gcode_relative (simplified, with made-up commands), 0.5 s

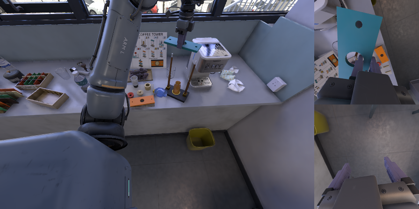R 530 -255 947, 0 0 -100, 0 -100 0, 94. L 405 666 1422, -1 0 -100, -65 -76 1, 21. Base. Head 81 55. Camera 172 71 1717, 9 57 -82, 99 -16 0

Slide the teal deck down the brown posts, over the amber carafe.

T2 G91 G1 X20.2 Y-3.4 Z-62.9 A-0.2 B-0.2 C0.1 S16.4
